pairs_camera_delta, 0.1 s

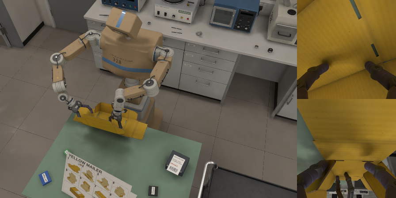R -431 124 1931, 64 62 46, 31 -75 58, 67, tips 0 -43 147, 0 41 147. L -240 197 1896, -21 73 66, 69 58 -43, 66, tips 0 42 146, 0 -40 147. Base. Camera 2506, 1 -61 -79

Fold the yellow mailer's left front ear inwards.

R: position x=+22 y=-14 z=+0 rotation rx=+1.5 ry=-3.0 rz=+1.6 grip=-2 thumb thumb_x=+0 thumb_y=+2 thumb_z=-1 index index_x=+0 index_y=+0 index_z=+0 | L: position x=+1 y=+4 z=+8 rotation rx=-0.1 ry=+0.7 rz=-0.2 grip=+11 thumb thumb_x=+0 thumb_y=+1 thumb_z=+1 index index_x=+0 index_y=-10 index_z=+1 | base forward=+0 left=+0 turn_left=+0.0
